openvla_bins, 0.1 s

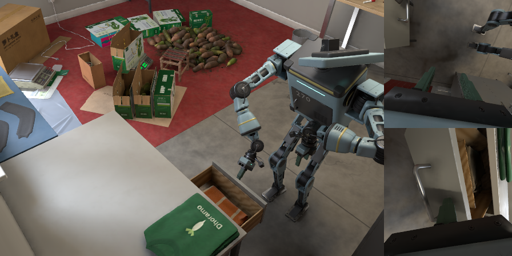R 246 276 1843, -49 87 1, -50 -27 -82, 0. L 555 163 1735, -2 74 67, 77 -42 48, 60. Base. Camera 1558, 2 -74 -68

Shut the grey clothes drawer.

124 130 125 127 127 129 0 128 128 128 128 128 128 139 128 128 128
